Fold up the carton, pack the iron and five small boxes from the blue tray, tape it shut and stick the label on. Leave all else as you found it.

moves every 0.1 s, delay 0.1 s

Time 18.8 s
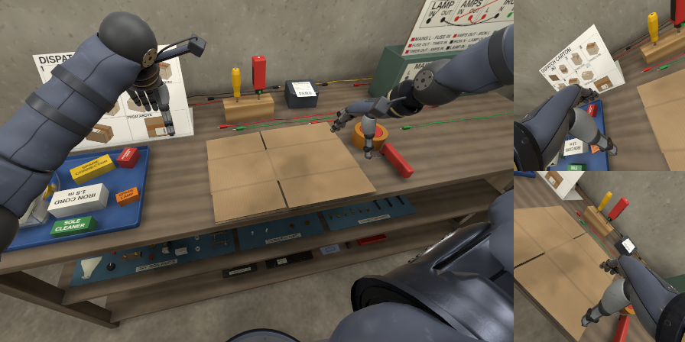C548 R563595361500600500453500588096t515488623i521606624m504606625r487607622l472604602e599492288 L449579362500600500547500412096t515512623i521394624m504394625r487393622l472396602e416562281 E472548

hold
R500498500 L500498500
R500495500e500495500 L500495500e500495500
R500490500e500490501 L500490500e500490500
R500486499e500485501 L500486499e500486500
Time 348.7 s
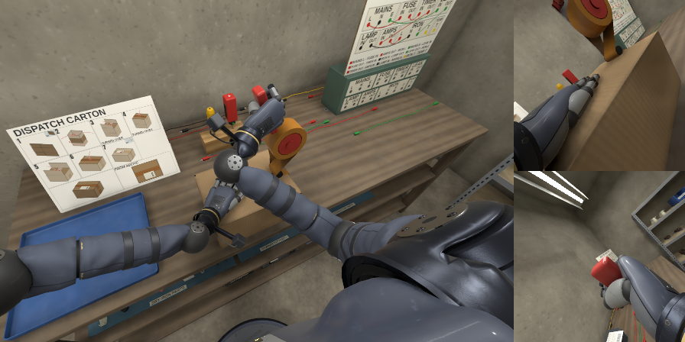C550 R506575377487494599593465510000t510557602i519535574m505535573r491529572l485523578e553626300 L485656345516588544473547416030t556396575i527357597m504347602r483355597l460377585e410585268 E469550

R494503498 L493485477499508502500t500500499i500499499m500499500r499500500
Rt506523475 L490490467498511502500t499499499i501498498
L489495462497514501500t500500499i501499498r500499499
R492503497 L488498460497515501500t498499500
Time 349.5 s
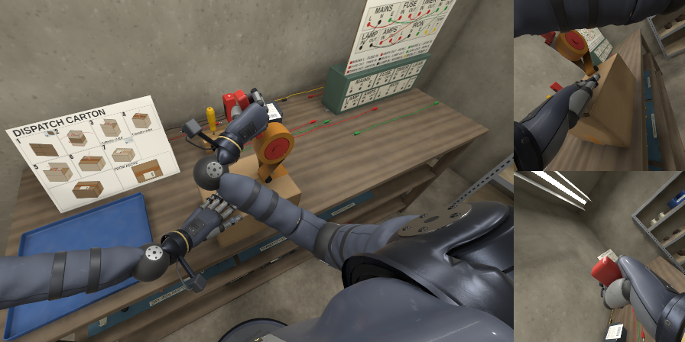C550 R496576372488495599593464510000t510557601i520535574m505535573r491529572l485523578e544626299 L478651317524591533445541427027t556396574i526361602m504347602r483355597l460377585e391574256 E469550

R474503489 L498522494499503500500
R475503489 L500518499i501497496
R474503489e479497498 L500512500
R474503490 Li502504504m500501502r500502503l500499499
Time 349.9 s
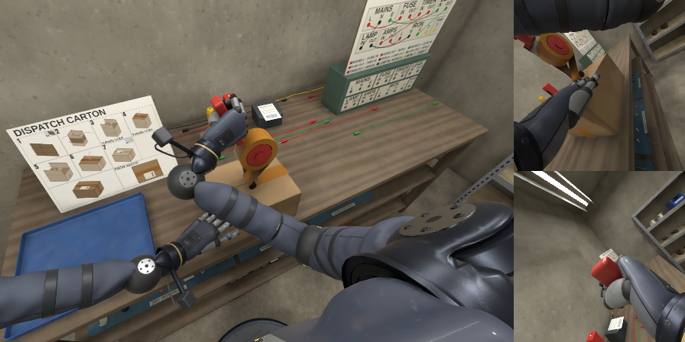C550 R483576366488495599593464509000t510557601i520535574m505535573r491529572l485523578e532626297 L477657313527591532441542431032t556396574i525354594m504344598r483353595l460376585e389580251 E469550

R474503490 Li503504504r500503503
R474503490 L500508500i503505504m500502504r500504504
R474503490e482491505 Lm500505506
R473503490e485487515 Li503504503m500504505l500501501
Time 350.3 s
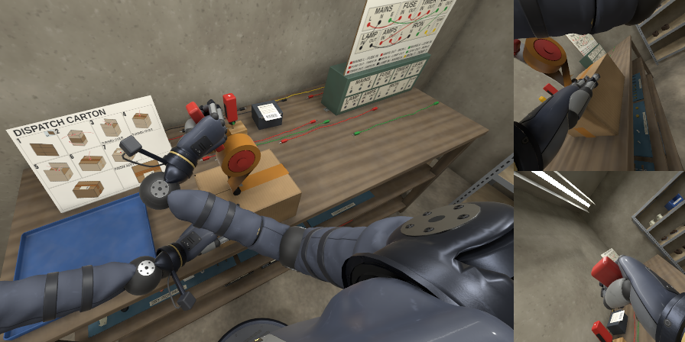C550 R473576361488495599593464509000t510557601i520535574m505535573r491529572l485523578e525624296 L477657313527591533441542431033t556396574i525354594m504343598r483353594l460375583e389581250 E469550

R474503490e484485517 Li504503502r499504504
R474503489e483484515 Li504503503m500505507
R474503490500500502500e482482514 Li503504504m500506507
R489492497499500505500e489481519 Li502505505r500507508l500502502
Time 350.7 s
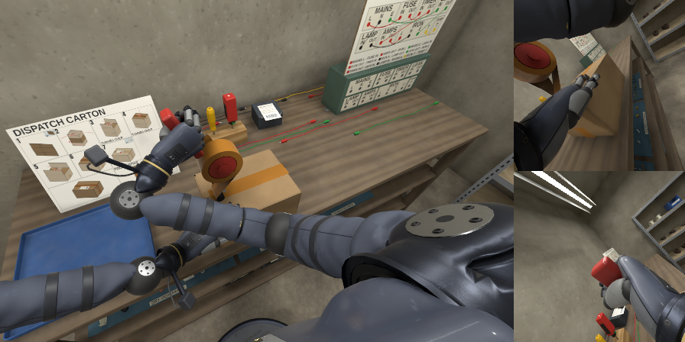C550 R461576355488494599593464509000t510557601i520535574m505535573r491529572l485523578e517617302 L477657313527591533441542431033t556396574i527354592m504343598r482353594l460375583e389581250 E469550

R509477507496500508500e498485519 Li502505506r500507509
R519465512495496510500e504494511 Li502505506m500508509r500507509l500503502
R519463511494490511500e505501502 Li501505507m500509510r499505506l500503503
R510472509494483508500e507509494 Li501505507m500509510r499506507
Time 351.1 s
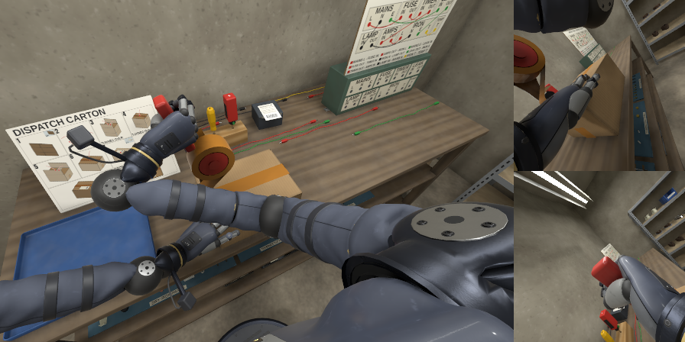C550 R462567356486497599596474513000t510557601i519535574m504535573r491529572l485523578e515612308 L477657312527591533441542432032t556396574i528355593m504344599r483353595l460377584e389581249 E469550

R499485506495477505500 Li501505507m500509510r499506507l500502502
R495494503497481503500 Lm500510510r499507507l500503503
Li501506507r500506507
Li501506507m501510510
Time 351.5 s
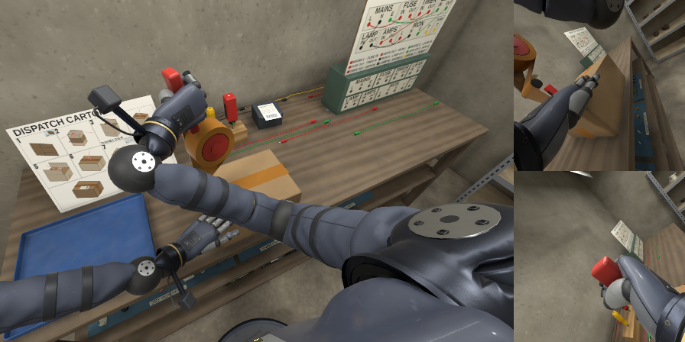C550 R462559358459502591590486541000t510557601i519535574m504535573r491529572l485523578e519615307 L477656313527590533441543432031t556396574i527355595m504345600r482354597l460378586e389581250 E469550

Li501506507r500506506
Lr500505505
hold
R500500502 Lm501510510r500506506
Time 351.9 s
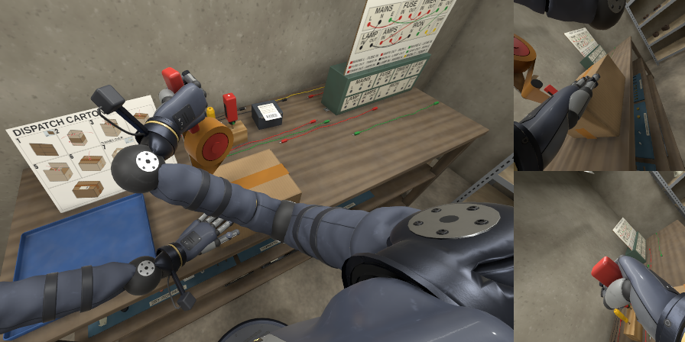C550 R462559358458501591590486542000t510557601i519535574m504535573r491529572l485523578e520615307 L477656313527590534441543432030t556396574i527356596m504346601r482355597l460379586e389581249 E469550

R500501503 Li500506507
Ll501501502
R500501501 Li500506506
Li500505506m501510510
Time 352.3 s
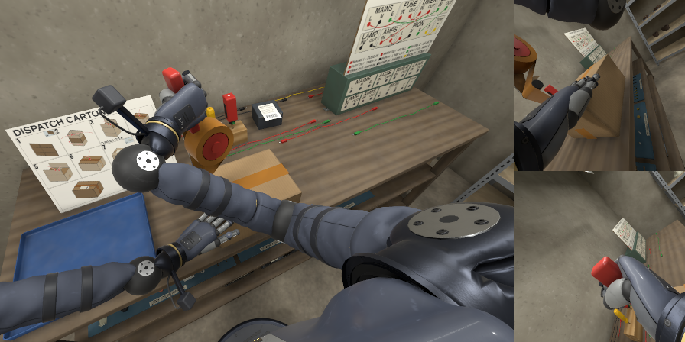C550 R462560359458501591590486542000t510557601i519535574m504535573r491529572l485523578e520615307 L477656313527590534441543432030t556396574i527356596m504346601r482355597l460379586e389581249 E469550

Li500505505l500499500
R499500501499497499500 Li500506506m501510511
R494499503498487500500 Li500507507r500505506
R490499504496477502500 Li500507507l500499499
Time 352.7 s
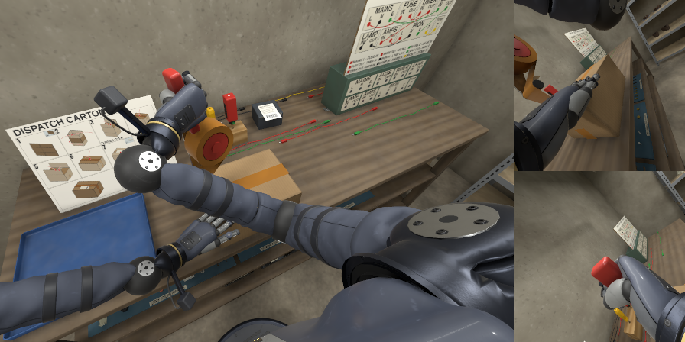C550 R461560359454502589588486546000t510557601i519535574m504535573r491529572l485523578e521616307 L477656313528590534441544432030t556396574i527356597m504347602r482356598l460378586e389581249 E469550

R488500503496472502500e529502512 Lm501509509
R486501501496471501500e534499517 Li500505505m501510510r500504504
R484501500496471501500e531498513 Li500505504
R483502498495471500500e529498511 Li500505504m501508508
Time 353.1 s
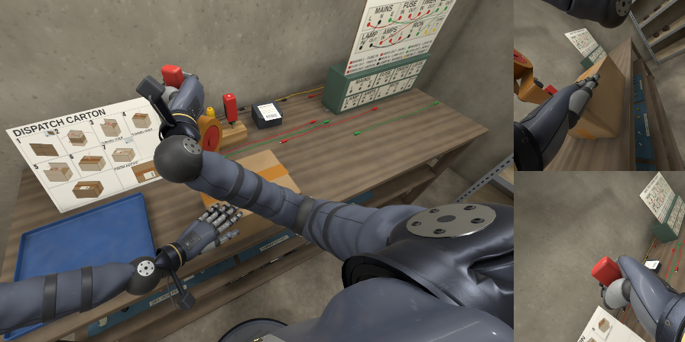C550 R454560358422503562562492578000t510557601i519535574m504535573r491529572l485523578e531617311 L477656313528590534441544432029t556396574i527357598m504347603r482356599l460377585e389581249 E469550

R482503495495471499500e529495514 Li500504503
R481504494496471499500e529491516 Li500503502
R480504494496471499500e528487519 Li501502501
R480504493495471499500e527482521 Li501501500r500504504
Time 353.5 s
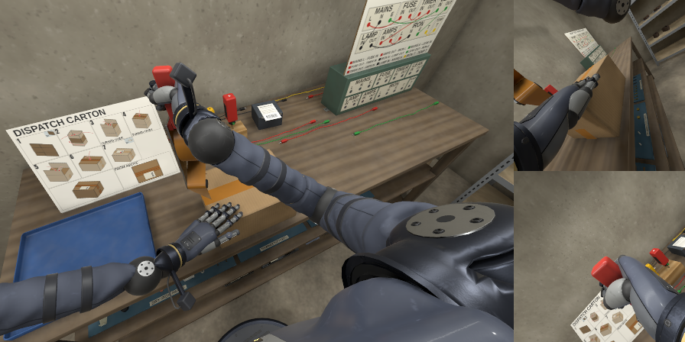C550 R443562354402506518517498598000t510557601i519535574m504535573r491529572l485523578e546614318 L477656313528590534441544432030t556396574i527356597m504346602r482355598l460377585e389582249 E469550

R481505491496471498500e527477523 Li501502500
R482505489496471497500e525471526 Li501500498
R483504485496471497500e522465528 Li501500498
R485504483497472497500e519460528 Li500501499l500503503
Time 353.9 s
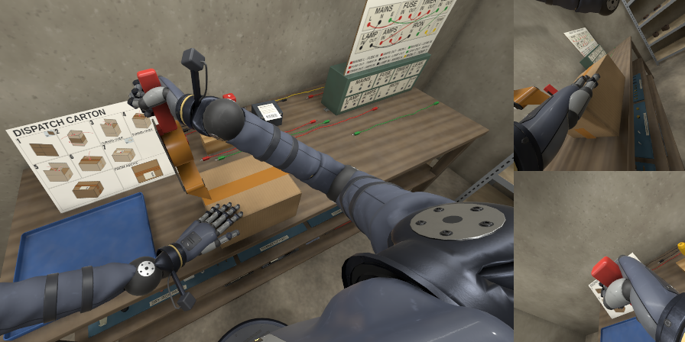C550 R436565347402507479479504598000t510557601i519535574m504535573r491529572l485523578e554606325 L477657313527590533441543432031t556396574i527355594m504345600r482354596l460377585e389581249 E469550

R487504483498475497500e514458526 Li500502501
R488503485498477496500 Li500502502m501511511r501506506l500502502
R489503486498479496500e500462519 Li500502503l500499499
R490504488499481496500e491482510 Lm501512511r501506506l500500499
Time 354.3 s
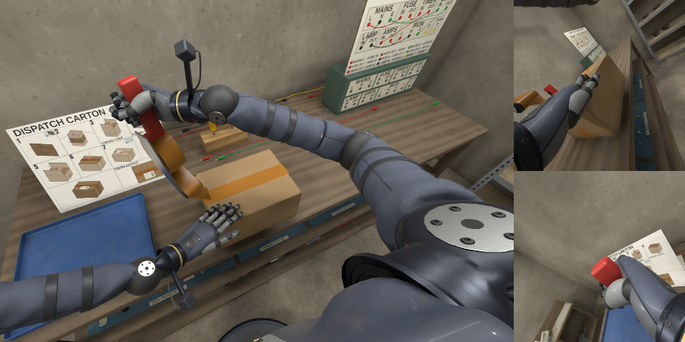C550 R430567338417509445445509583000t510557601i519535574m504535573r491529572l485523578e559589336 L477657313527590534441543432031t556396574i527356593m504345600r482355596l460377586e389581249 E469550

R490504486499481497500e482501502 Li499502503r501506507l500499498
R490505482499479496500e475510497 Li499502504m501512512l500500499
R490510477499475495500e469509496
R491514472499473495500 Li499503504l500501501
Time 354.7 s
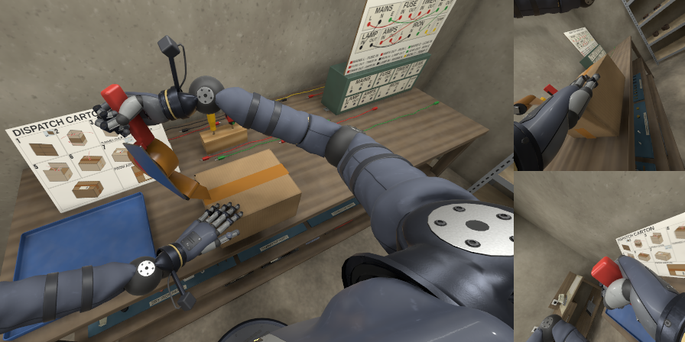C550 R427570329439510422423514562000t510557601i519535574m504535573r491529572l485523578e552588337 L477656313527590533441543432031t556396574i527355594m504346600r482354596l460377584e389581249 E469550

R493516469500472494500 Li499503503m502512513r501507507
R495518468501472493500 Lm502513513l500500501
R496519468501472493500 Li499503504r501507508
R496522468501473493500 Li499505506
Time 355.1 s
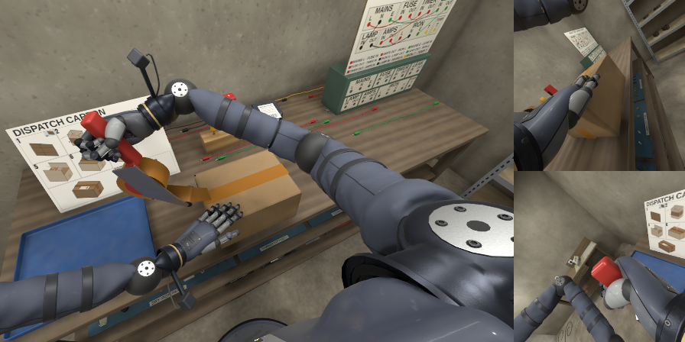C550 R426577314478513403406522524000t510557601i519535574m504535573r491529572l485523578e536590335 L477656313527590534441543432030t556396574i527356595m504346601r482355597l460377585e389581249 E469550

R495527470502476493500e463490494 Lm501513513
R494532476503481493500e469491493 Li499504505
R493536485503488493500e476498490 Lr500506506
R493539491503494493500e483503490 Li499504505
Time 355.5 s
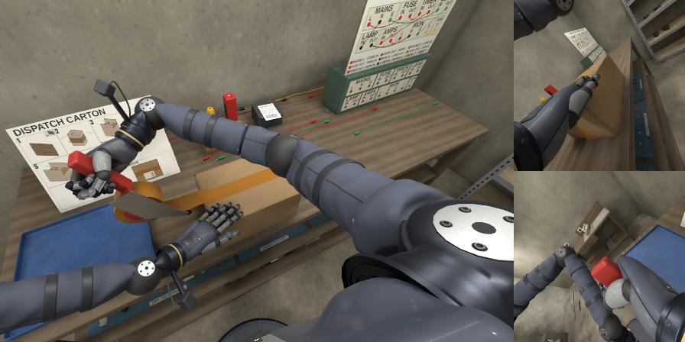C550 R424592301514514402406532492000t510557601i519535574m504535573r491529572l485523578e518588330 L477656313527590534441543432030t556396574i527356596m504346601r482355598l460377585e389581249 E469550

R493542495504498494500e488505491 Lm502513513
R495534498504500495500 Lm502514513r501506507
R498516500
Li499505505
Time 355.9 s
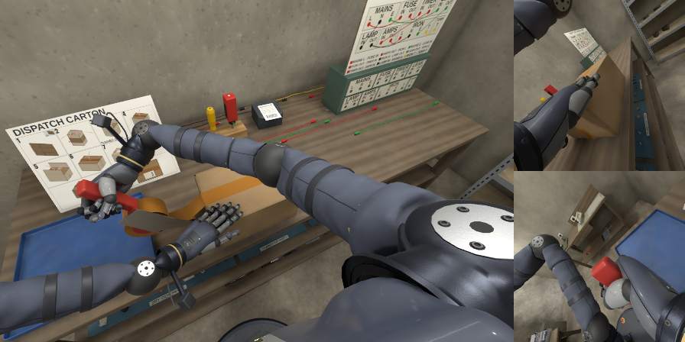C550 R422606300517516403408539491000t510557601i519535574m504535573r491529572l485523578e514590327 L477656313527590534441543432030t556396574i527356596m504346602r482355598l460377585e389581249 E469550

Li499505505r500505505
Lr500505506
R499500502502500499500 Li499504506
R500500502 Li499505506r501507506
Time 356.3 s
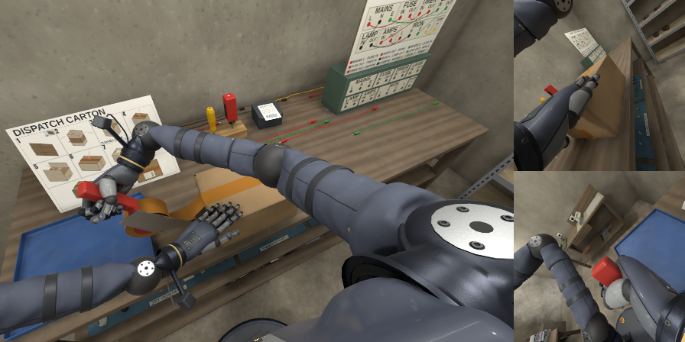C550 R422606300516516403408539491000t510557601i519535574m504535573r491529572l485523578e514591327 L477656313527590534441544432030t556396574i527356596m504347602r482355598l460377585e389581249 E469550

R509499505502500500500 Li499505506r501510509
R519499509 Lr501509508
R522500511 Lr501505505
R519499509 Li499504504
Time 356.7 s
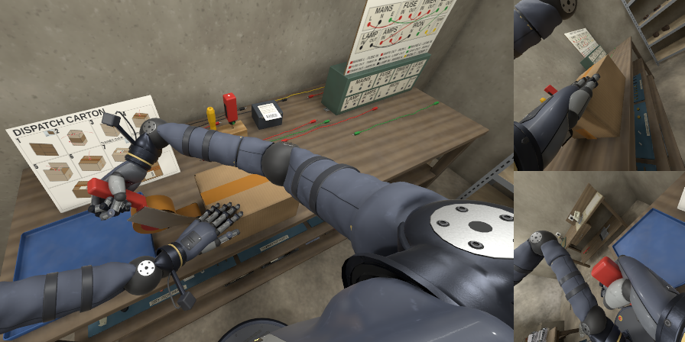C550 R428606302516518403408539492000t510557601i519535574m504535573r491529572l485523578e518591329 L477656313527590534441544432029t556396574i527356597m504347602r482356598l460377585e389581249 E469550

R515499508
R512500507 Lr501505505
R512501508 Li499504505
R513501509502500497500 Lr500505505
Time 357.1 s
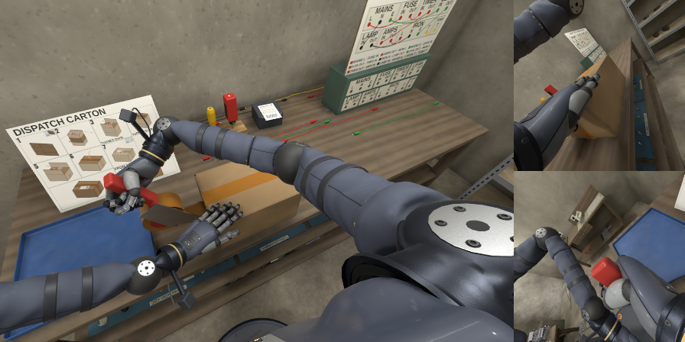C550 R434606305516517403407536491000t510557601i519535574m504535573r491529572l485523579e525593330 L478656313528590534441543432030t556396574i527356596m505347602r483356598l460377585e390581249 E469550

R510501507 Lm501513513
Li499504504
Li499503504
R503502504
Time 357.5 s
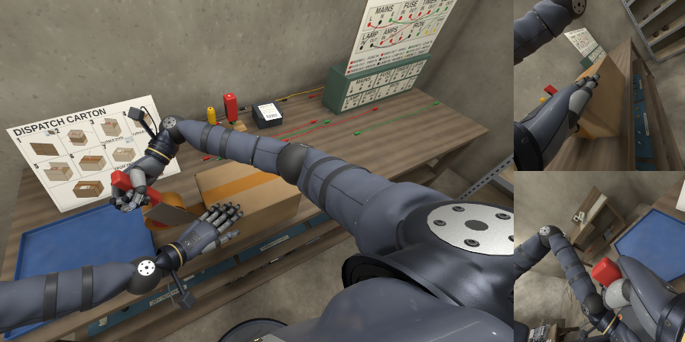C550 R436605306517517403407534489000t510557601i519535573m504535573r491529572l485524579e527594331 L478656313527590533441543432030t556396574i527355596m504346601r482355597l460377585e390581250 E469550

R503501504 Li499504505
R503496504 Li499505506r501506506
R502489504 Li499505505
R502485504 Li499505505r501506507
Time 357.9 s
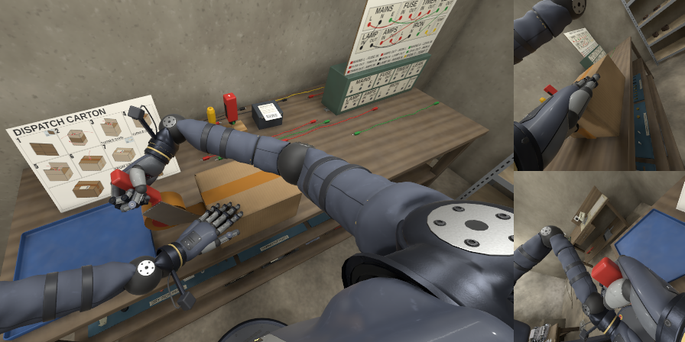C550 R436604306517516403407534489000t510557601i519535573m504535573r491529572l485524579e527594331 L478656313527590533441543432030t556396574i527356596m504346602r482355597l460377585e390581250 E469550

R502485503e503485509 Li499505504r500505506
R501485503e502484509 Li499506505r500506506
R501484503e501486508 Li499505504r500505505
R500483503503501496500e500489506 Li499504503
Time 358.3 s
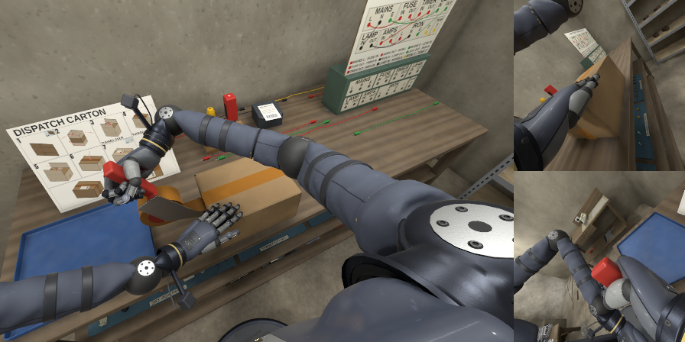C550 R436597306517516403407534489000t510557601i519535573m504535573r491529572l485524579e527591333 L478656313528590534441544432029t556396574i527357598m504347603r482356598l460377585e389581249 E469550

R498481502501501500500e500491504 Li499503502m502512511r501504505
R500480502499501503500e502495503 Li499502501
R504479504499501504500e506498502 Li500501500r501504504
R510481506498501506500e511500503 Li500500499r501504504
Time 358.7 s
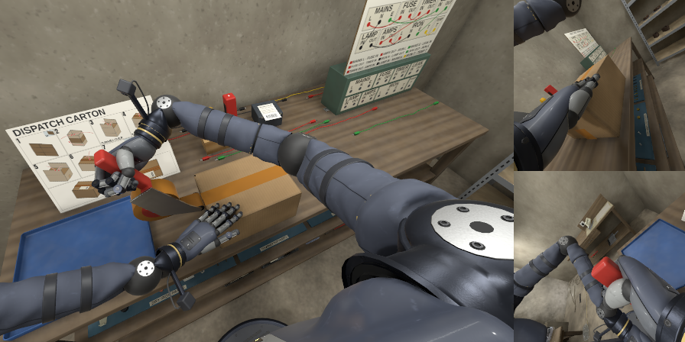C550 R436589306516515402405529489000t510557601i519535574m504535573r491529572l485523579e527589333 L477656313528590534441544432029t556396574i526357597m504347602r482356598l460377585e389581249 E469550

R514482508497500507500e514501503 Li500500498r501503504
R516483510497500507500e514503502 Li500499497r501504504
R517482509497500508500e514503502 Li500499497r500504504
R517484509497500508500e514503501 Li500499497r501506506
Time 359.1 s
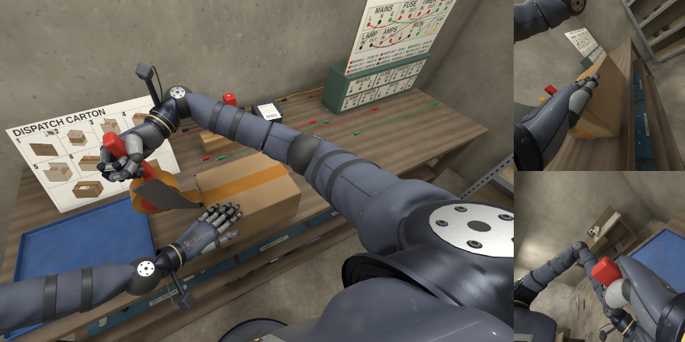C550 R442581309513511402402517489000t510557601i519535574m504535573r491529572l485523579e532590334 L477656313528590534441544432030t556396574i527355596m505346601r483355597l460377585e389581249 E469550

R518485510497500508500e513504500 Li500498495r500505505
R520488511497500507500e514505500 Li500498495
R521493511497500507500e516506499 Li500497494m501514513
R522496511497499507500e516506498 Li500497494
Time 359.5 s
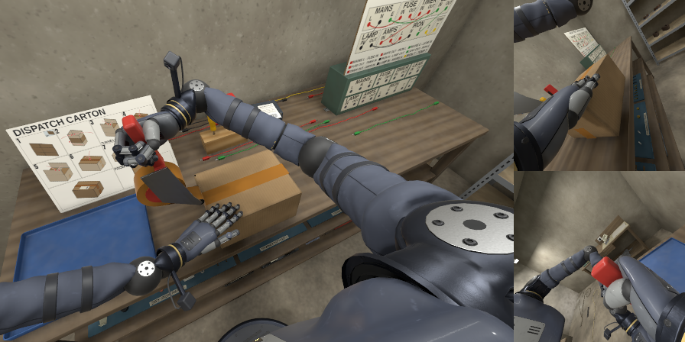C550 R450575313512507401401505488000t510557601i519535574m504535573r491529572l485523579e539593334 L477656313527590534441543432031t556396574i527354594m505346601r483354596l460377585e389581249 E469550

R522497511497499507500e515506498 Li501497493
R520499511498500507500e514506497 Li501499498
R518502510498500506500e512506497 Li500501501m501515514r500506506
R511507506e507505497 Li500501502
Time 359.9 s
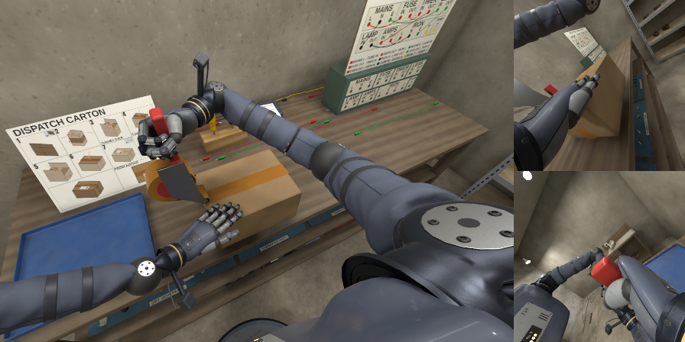C550 R460574317511504401401494488000t510557601i519535574m504535573r491529572l485523579e545596333 L477656313527590534441543432031t556396574i527354593m504346601r482354596l460377585e389581249 E469550

R504512502e502505497 Li500501502r500506507
R500508501e500502498 Lm501515514r500506507
R499504501
Li500502502m501515515
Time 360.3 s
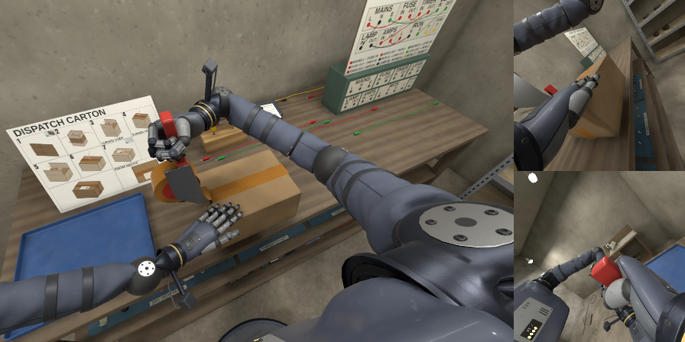C550 R462577318512503401401492488000t510557601i519535574m504535573r491529572l485523579e547598332 L477657313527590534441543432031t556396574i527355595m504346601r482355597l460377585e389581250 E469550

Li500502502
Li500502501m502516515r501506507
Li500502501
Li500502500
Li500502501r501505505
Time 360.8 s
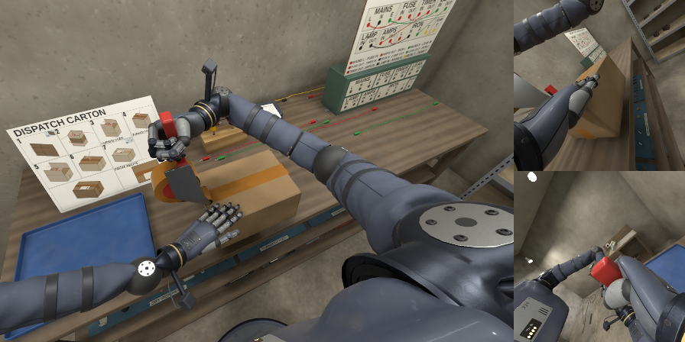C550 R462577318512504401401492488000t510557601i519535574m504535573r491529572l485523579e547598332 L477656313527590534441543432030t556396574i527356597m504347602r482356598l460377585e389581250 E469550

L499509499i500501499
L499498499i500503501r501505505
L499484497i500500499
L499476488i500500501m501513511e494466509
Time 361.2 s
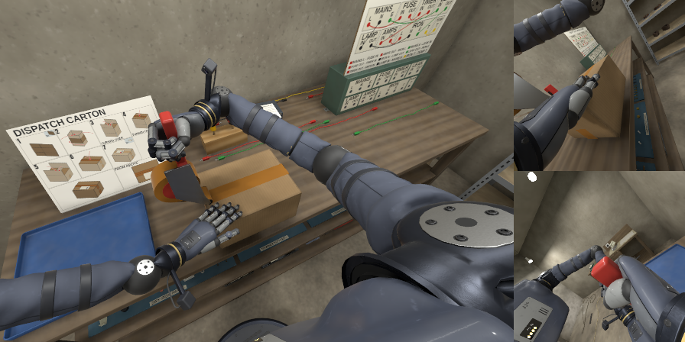C550 R462577318512504401401492488000t510557601i519535574m505535573r491529572l485523579e547597332 L477654312527591532441542431026t556396574i527358596m505351607r483359601l460377585e389579250 E469550

L498472477i500499501m501509508r500497497e490469499
L491465475501502502500m499493494r499496495
R499503500499500501500 L483458480504505502500i500500501m499487489r499496495
L476455489506506502500m499486487
